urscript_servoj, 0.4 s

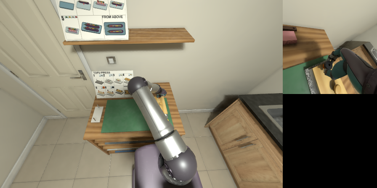R joints -26 73 -39 83 16 14 54, 651 -67 118, 0 2 -100, 63 -78 -1, 25, tips 18 26 124, 24 67 125, 6 66 125, -10 43 56, -22 41 51. Torso joints 913. Base. Camera 20 152 933, 63 -4 -77, -5 -100 0
servoj([-0.4578, 1.2696, -0.6803, 1.4448, 0.2763, 0.2412, 0.9452])
rq_move(188)
set_thumb([0.018, 0.026, 0.124])
set_index([0.024, 0.067, 0.125])
set_middle([0.006, 0.066, 0.125])
set_ring([-0.010, 0.043, 0.056])
set_little([-0.022, 0.041, 0.051])
set_torso([0.913])
set_base([0.000, 0.000, 0.0000])

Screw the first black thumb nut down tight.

servoj([-0.4415, 1.5596, -0.9895, 0.8709, 0.4826, 1.2546, 1.8609])
rq_move(227)
set_thumb([0.016, 0.045, 0.118])
set_index([0.022, 0.055, 0.122])
set_middle([0.006, 0.055, 0.121])
set_ring([-0.010, 0.043, 0.055])
set_little([-0.021, 0.041, 0.051])
set_base([0.000, 0.000, -0.0002])
